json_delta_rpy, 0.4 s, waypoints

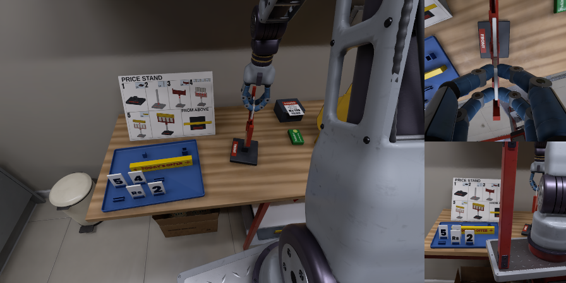R 702 -128 1096, 0 -1 -100, -46 -89 1, 0, tips 18 -6 146, 18 8 146, -18 8 146, -18 -6 146. Base. Head -17 47. Camera 213 167 1505, 65 -19 -73, -29 -96 0

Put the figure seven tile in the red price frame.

{"arm": {"position": {"x": 0.4, "y": -0.1, "z": -24.5}, "rotation": {"roll": 0.0, "pitch": -0.1, "yaw": 0.0}, "thumb": {"thumb_x": 0.0, "thumb_y": 24.6, "thumb_z": -15.5}, "index": {"index_x": 0.0, "index_y": -37.9, "index_z": -27.0}, "middle": {"middle_x": 0.0, "middle_y": -37.7, "middle_z": -26.8}, "ring": {"ring_x": 0.0, "ring_y": 35.0, "ring_z": -25.0}}, "base": {"forward": 0.0, "left": -0.2, "turn_left": 0.0}}
